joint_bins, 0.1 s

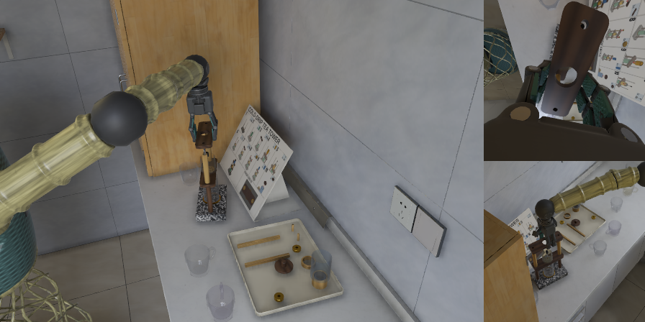R joints 121 13 67 83 120 81 -10, 781 94 1101, 3 -3 -100, 95 -31 4, 55. Torso joints 592. Camera 519 -1140 1775, 26 81 -53, 94 -33 -4

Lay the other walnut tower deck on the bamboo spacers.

128 128 128 128 128 127 128 107 128
